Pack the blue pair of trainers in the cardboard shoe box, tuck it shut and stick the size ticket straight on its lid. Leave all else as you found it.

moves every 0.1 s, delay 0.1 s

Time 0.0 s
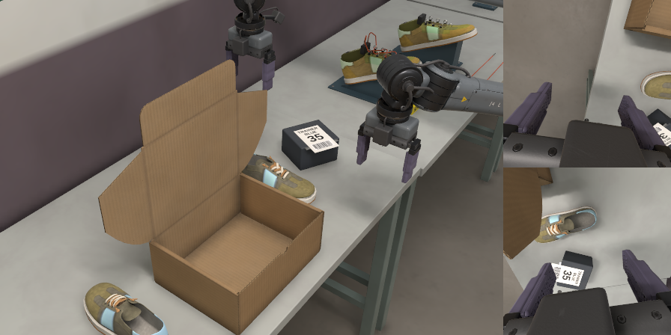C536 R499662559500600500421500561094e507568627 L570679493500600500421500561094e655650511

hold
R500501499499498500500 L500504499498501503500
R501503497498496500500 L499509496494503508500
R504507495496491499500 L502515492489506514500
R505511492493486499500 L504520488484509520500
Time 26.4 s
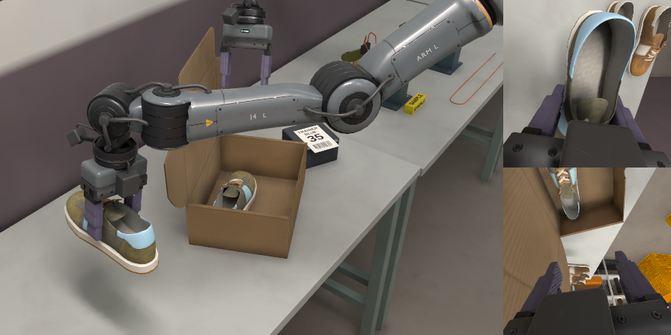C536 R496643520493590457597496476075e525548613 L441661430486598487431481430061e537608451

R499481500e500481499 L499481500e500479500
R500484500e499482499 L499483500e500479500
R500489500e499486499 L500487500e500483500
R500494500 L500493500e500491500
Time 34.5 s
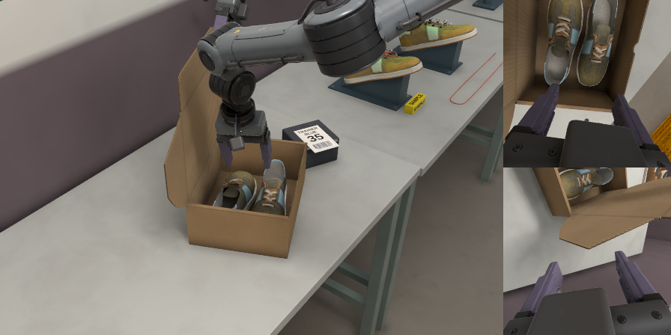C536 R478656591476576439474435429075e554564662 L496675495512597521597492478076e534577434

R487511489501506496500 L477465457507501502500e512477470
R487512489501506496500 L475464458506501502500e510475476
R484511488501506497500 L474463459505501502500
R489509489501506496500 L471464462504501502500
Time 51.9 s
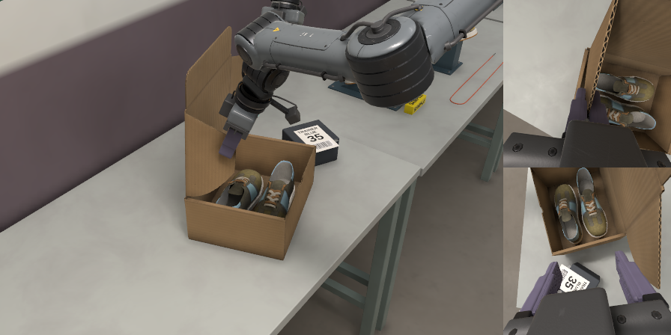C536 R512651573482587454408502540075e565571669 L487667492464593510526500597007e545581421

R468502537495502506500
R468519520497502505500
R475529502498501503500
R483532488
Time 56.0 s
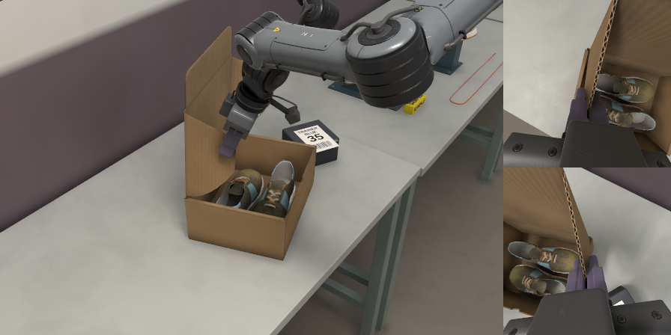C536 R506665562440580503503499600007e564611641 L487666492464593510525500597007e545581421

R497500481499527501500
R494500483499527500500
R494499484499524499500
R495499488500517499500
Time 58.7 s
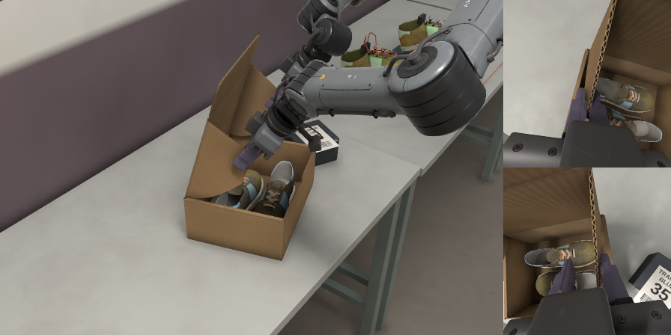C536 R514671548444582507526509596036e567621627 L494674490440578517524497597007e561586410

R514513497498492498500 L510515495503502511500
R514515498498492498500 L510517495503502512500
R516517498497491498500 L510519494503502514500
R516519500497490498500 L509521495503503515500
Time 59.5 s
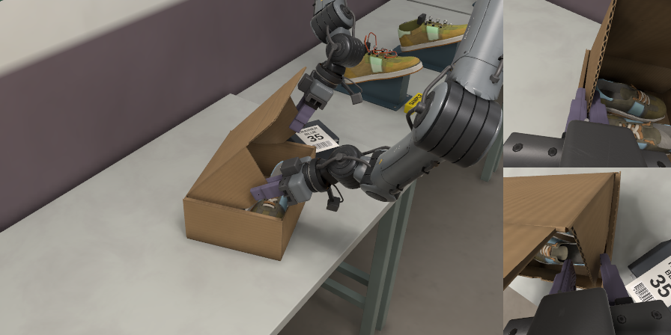C536 R526686547449585485500517599036e548600635 L502690486415545528531500595007e570604417

R502504500499498500500
R500501500
hold
hold
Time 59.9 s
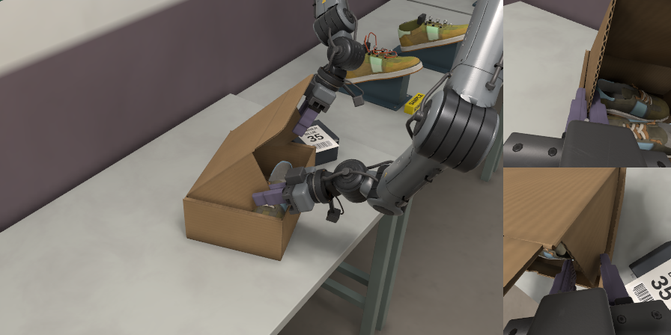C536 R527688547450585483497519598036e547599635 L502691485414542528531500595007e570606418

R504495502500500500540
R508488503500500501540
R513480505500501502540 L499501501500501500500
R516473506500499502540e503493512 L498501500
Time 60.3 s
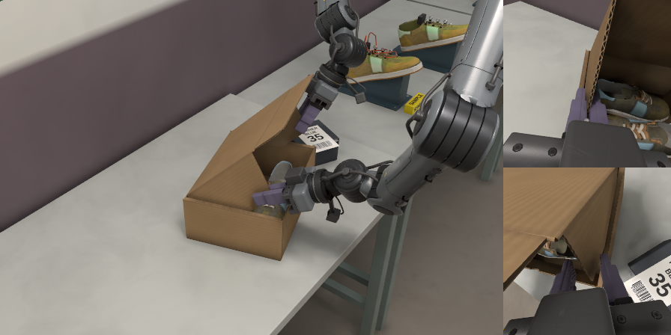C536 R529684547449584483497519598036e548598638 L502691485414542528531500595007e570606418

R515463502501493501540e505493516 L497500500499501501500
R511455495501485502540e510495517 L496500501
R503450487501474503500e505489514 L496500501500501501500
R494450481503465503500e490478506 L497500500
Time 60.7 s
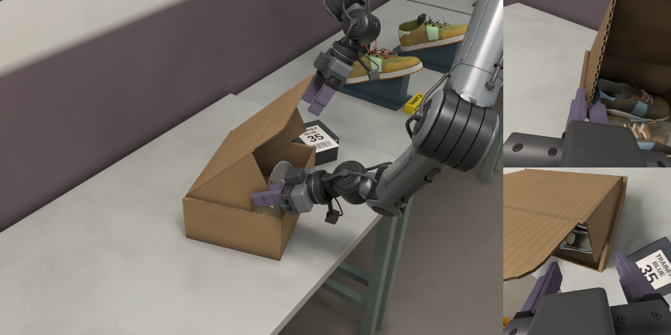C536 R536667547450583475481518597090e550594645 L501691485414541530533501594007e570606418

R480454476505462502500e475467493 L498499500500501501500
R470461474508462500500e467462483 L498499500
R461470474511463498500e464460472
R456478475514464497500e464461462
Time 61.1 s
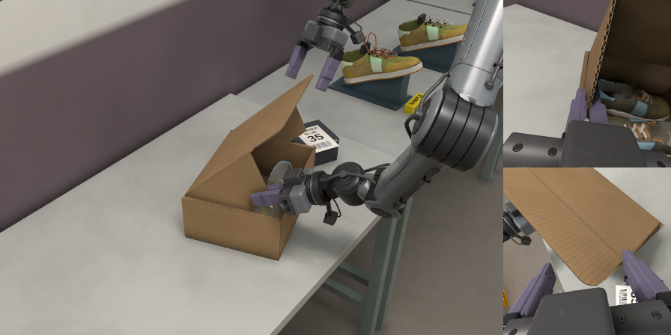C536 R526648536468585459431509572094e537578638 L501691485414540531534501594007e570605418

R458489478516467497500
R466499481516471497500
R484511487510483498500
R502520493504495499500
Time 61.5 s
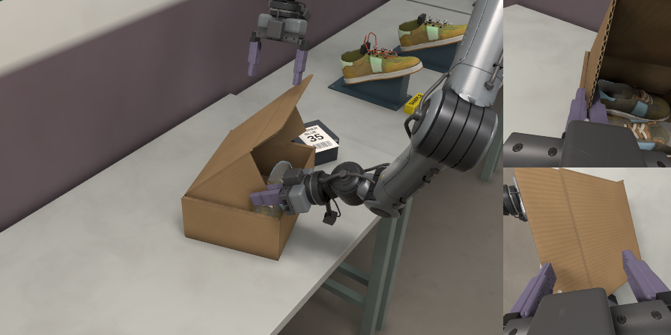C536 R509645527489595469406501534094e527568619 L501691485414540531534501594007e570605418

R513525497501500500500
R514524496
R513526496
R510528497
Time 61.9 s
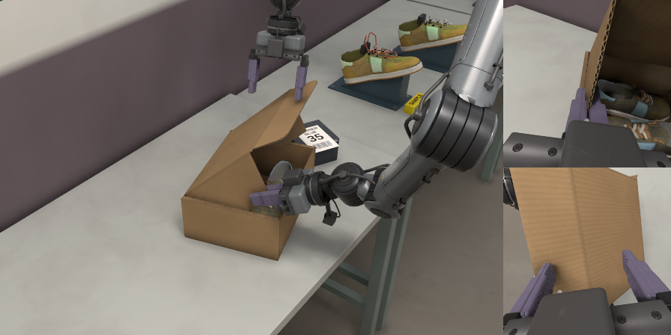C536 R514655525491595470405501532094e528575617 L501691485414540531534501594007e570606418

R507529498e503513497
R505528499
R503523499
R502517500
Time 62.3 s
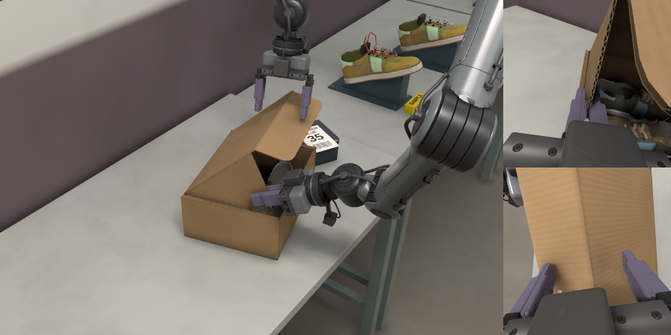C536 R516665524491595471405501532094e529580616 L501691486413540531534501594007e570606418

R501510500
hold
hold
hold
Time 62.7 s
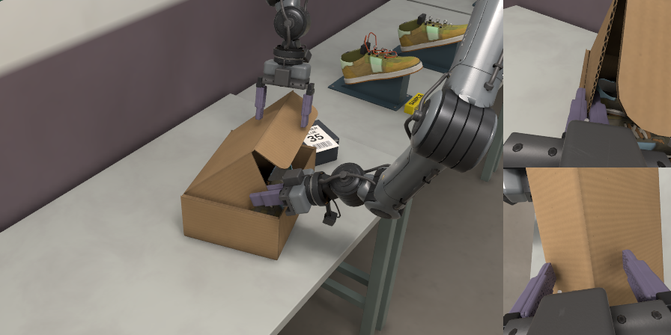C536 R517668524491595471405501532094e529581616 L501691485414540531534501594007e570606418

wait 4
R494505504501501504460
R487507506503502508460
R484508508504502511460
R484508507504502512500 L500498500
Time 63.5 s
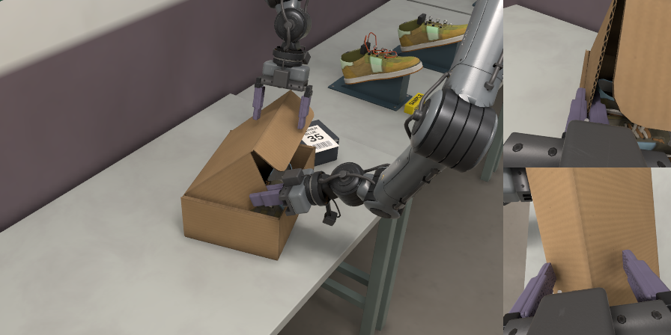C536 R514670526484595473406494533094e529581615 L501691485414540531534501594007e569605418

R485507506504501512460
R487504505504501511461
R493503503503501507500
hold
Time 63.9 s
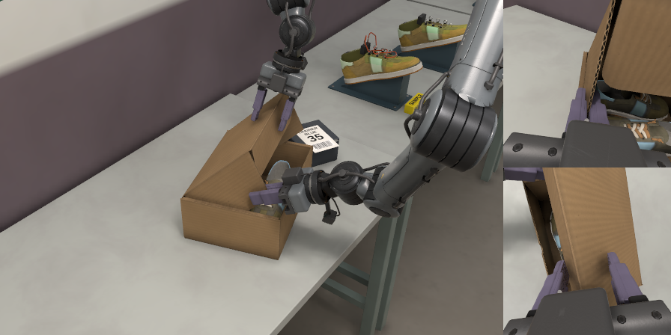C536 R509672527469593478408478533055e529582613 L500691486414540531534501594007e569605418

hold
hold
R503502500
hold
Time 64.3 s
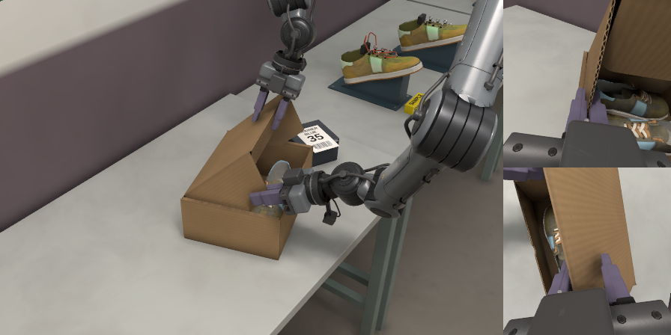C536 R507672528467592479409475534038e529582613 L501691485414540531534501594007e570606418

hold
R504500498499498497514 L500500500500500500523
R507497497498497496500
R508496496498498496500
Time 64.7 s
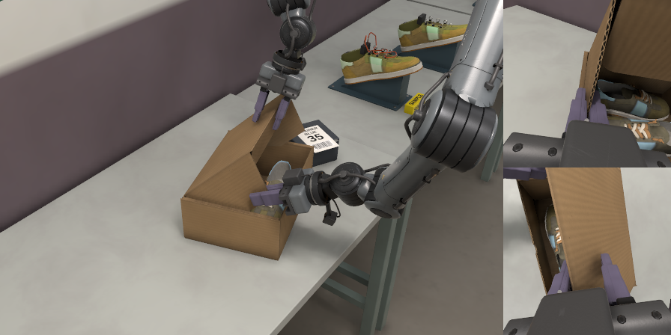C536 R508671527470593478408478531039e529581614 L501691485414540531534501594007e570606418

R507496496 L503498499e498498500
R505499497 L518492493e505494492
R503503499500500502500 L533486488e514490484
R506508498501500506500 L540484486e517489482
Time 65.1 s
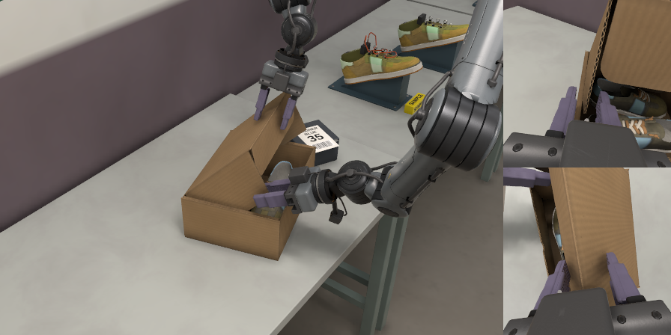C536 R511671526471593477407479531053e529581613 L508687483414540531534501594030e572603414

R509513497502501509500 L537486490501500499500
R511517496503501510500e501510485 L532492502505502496500
R511519497504500510500 L528499513509504493500
R509517498503500509500 L524504518510505491500
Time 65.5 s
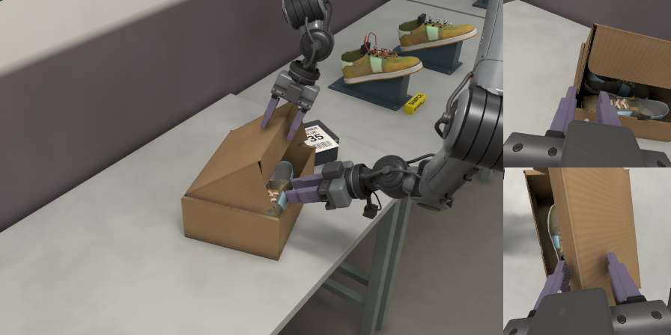C536 R515678525458589481411464530053e530586608 L523684483417543536536492593030e578599409

R507514498502500507500 L520505518509505492500
R504508500 L511503512506503496500
R501503500501500500500
hold
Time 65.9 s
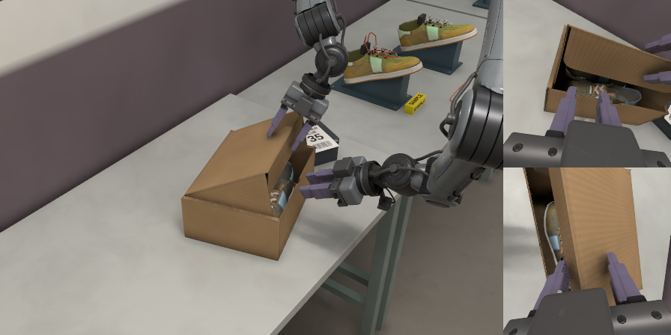C536 R517681524452586483414458529053e531589605 L528685488422545543539481590030e578599408

L499500500
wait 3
L499501500
hold
hold
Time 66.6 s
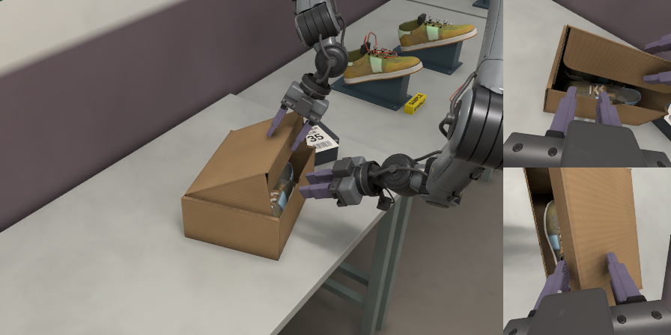C536 R517681524452586483414458529053e531589605 L528685488422545544539481590030e578599408

hold
R505507499501501503504 L506505511505502496500
R510514498502502507500 L513509522510504492500e494504506
R512521497503502508500 L518512529514505490500
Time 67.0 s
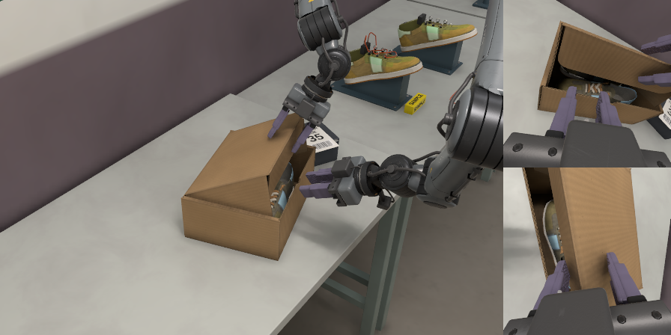C536 R518684524447584486417453529053e532591602 L530687493426546549541473587030e577600410

R510522497503501507500 L520514533516506489500
R507516498500501500500 L521515535516506488500
R505508499496500490500e497495506 L518514535516505488500
R503503499493500480500e494489519 L516514535516505488500
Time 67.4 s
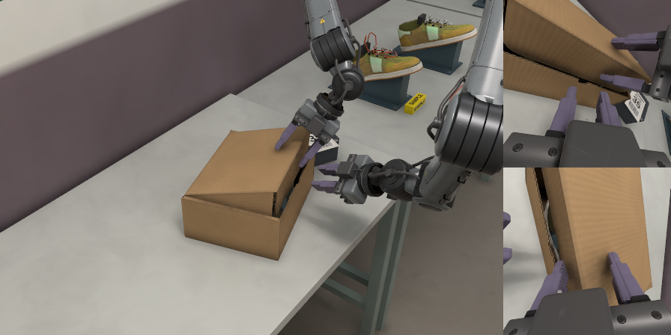C536 R522691522447584486417453530058e533594598 L539693508438544566540446574030e575606415

R503501499490500473500 L516514536517505488500
R503501499490500472500 L515513536517504488500e497520523
R503503499491500475500 L514514536517503487500e499522526
R503506499492500480500 L513514536517502487500e504524528
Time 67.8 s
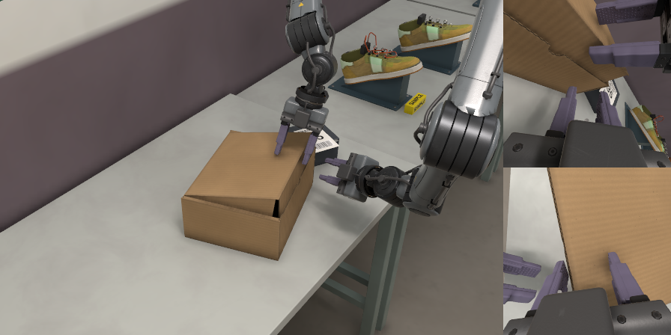C536 R523692522482595474406492534057e533591608 L545700524450535580532422554030e575615425

R503510499494500485500 L513514536517501487500e509526531
R502515499497500491500 L512514536518500487500e513526534
R502518500 L511515535518500487500e518527538
R502515500 L511515535518499487500e523527543
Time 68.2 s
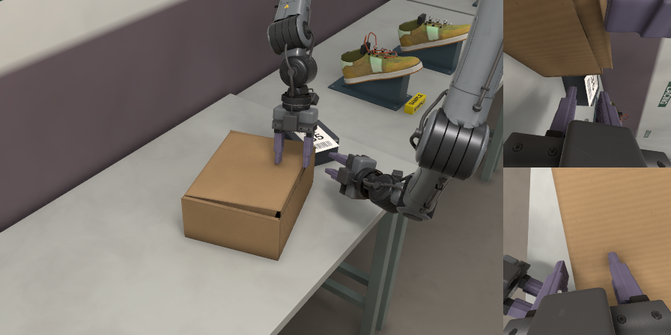C536 R524697522496595469406507534057e534594609 L550706540457520588515406529030e580626440

R501510500500500501500 L511513533518498487500
R501506500 L509510527515498489500
R501503500500500501500 L507509518510499491500
L503505508
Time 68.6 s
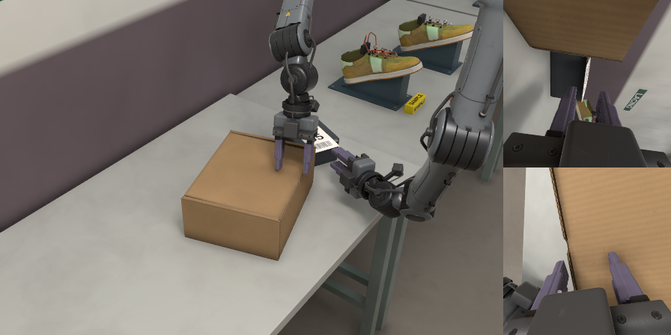C536 R524700522495595469406506534057e535596608 L554711552457507590498400507030e591635458

L501501502501499499500
hold
hold
R500489499 L498501505
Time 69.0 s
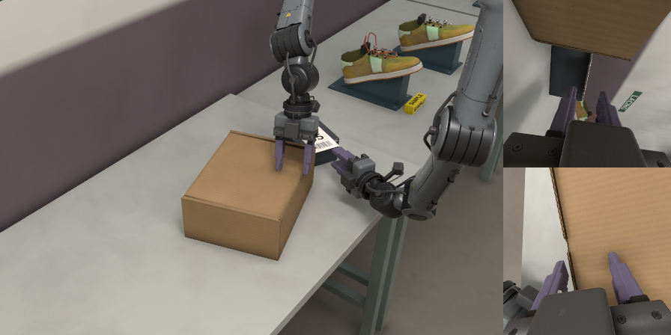C536 R524700522495595469406506534057e535596608 L554711552456507590497400506030e592635459

R498477499 L495502512
R485471501500501501500e491482506 L491501521
R472472502499502502500e490480504 L488501526
R456478502498502503500e492483502 L488502522
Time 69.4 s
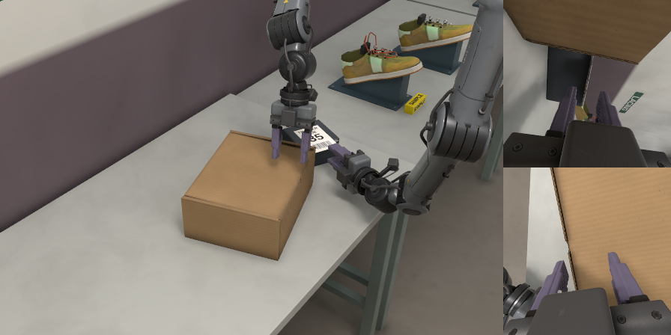C536 R518689522493594468407505535057e532589610 L551712560456507590497400506030e591636467

R447486502498502504500e495488498 L492502517
R455493501498503503500e497493496 L495501510
R470497500498502502500e498496496 L497501506
R485499500499501502500
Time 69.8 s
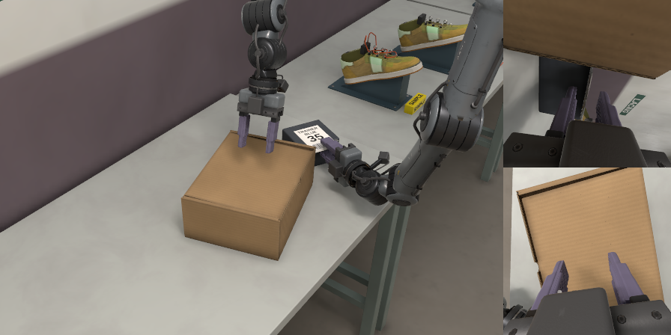C536 R500685522488593466408502538057e530586609 L548712566456507590497400506030e591636473

R495499500
L500500500
hold
R500500501500500500460 L500500500500500500470
R500500501500500500460
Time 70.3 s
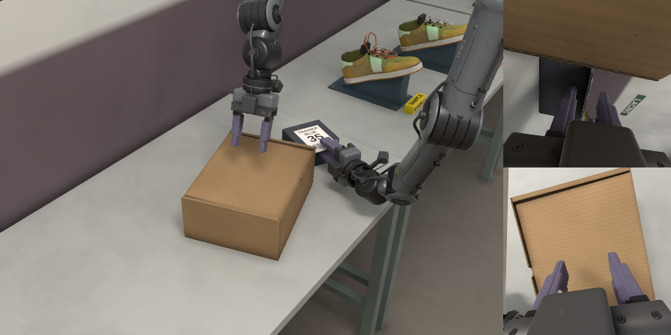C536 R498685522486593465408501538057e530585609 L548712566456507590497400506030e591636473

R500500500500500500460
L500500500
R500501500500500500460
R501501500500500500461
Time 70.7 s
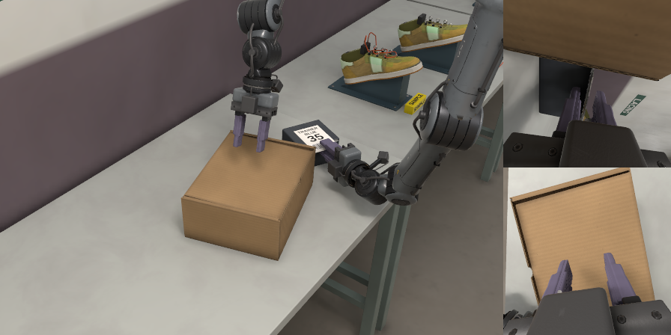C536 R498685522486593465408501538032e530585609 L548712566456507590497400506006e591636473

R501500500
hold
hold
hold
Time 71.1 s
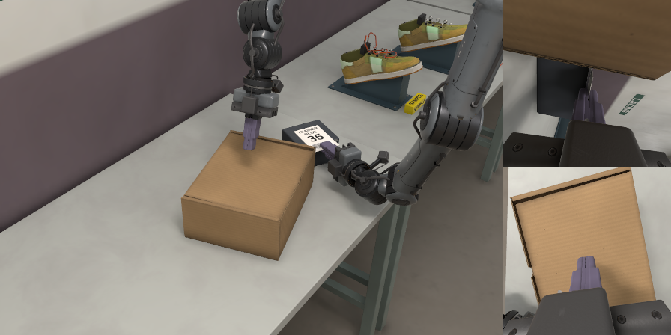C536 R498685522486593465408501538000e530585609 L548712566456506590497400505000e591636474

hold
L500503499
R499499500 L501502498
R498499500499500500500 L503502495
R497498500 L504499491
R498499501498501501500 L507491487
